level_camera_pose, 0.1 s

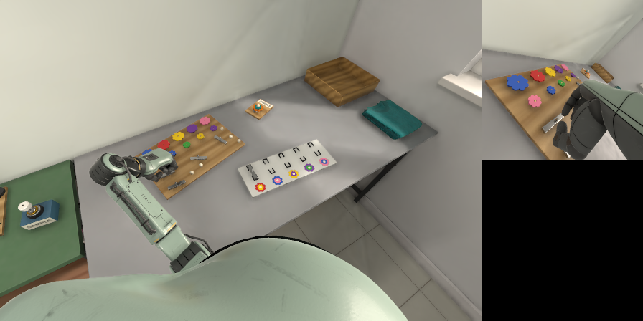R -295 698 448, 5 100 7, 53 -9 84, 5, tips 22 39 128, 24 74 131, 8 53 89, -13 48 79. Base. Head 24 54. Camera 741, 0 81 59, 100 0 0
R426675362505600507553491584005t500500500i500500500m500500500r500500500 B500500500 E500500

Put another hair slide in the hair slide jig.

R426675362505600507554491584006
